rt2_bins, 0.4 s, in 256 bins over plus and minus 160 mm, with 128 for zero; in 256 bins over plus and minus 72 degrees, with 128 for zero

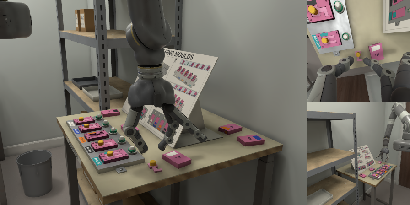R 406 -229 66, 4 1 -100, 98 -22 4, 27, tips 0 -26 176, 30 123 159, 0 24 178, -30 124 158. Base. Camera 95 -827 376, 45 85 -28, 89 -46 0

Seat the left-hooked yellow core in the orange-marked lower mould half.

0 128 128 114 128 128 130 210 128 128 128 128 131 126 128 128 128 128 128 128 128 128 128
